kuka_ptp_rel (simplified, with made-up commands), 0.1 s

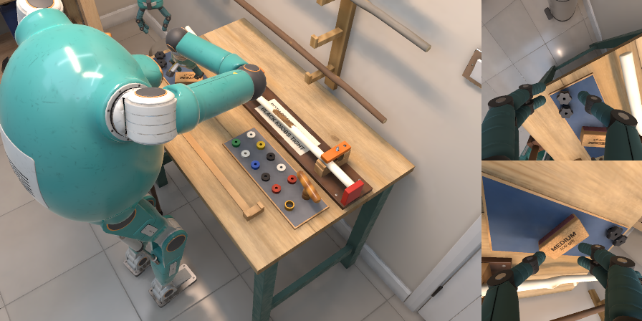R joints 80 16 -78 95 48 -71 -3, 408 152 829, 31 31 -90, -25 94 23, 49, tips 0 -34 146, 12 33 147, -12 32 146. L joints 88 81 -100 94 -81 61 -13, 455 403 852, -1 0 -100, 75 -66 -1, 49, tips 0 34 145, 12 -32 146, -12 -32 147. Torso joints 476. Base. Camera -255 -813 1849, 41 44 -80, 72 -69 0

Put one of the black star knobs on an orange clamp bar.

R: PTP_REL {A1 2.03, A2 -3.92, A3 -2.06, A4 -3.77, A5 -0.62, A6 2.18, A7 -6.38}
L: PTP_REL {A1 -0.01, A2 0.19, A3 0.01, A4 0.06, A5 0.02, A6 0.01, A7 -0.14}
L: GRIP(49.0)
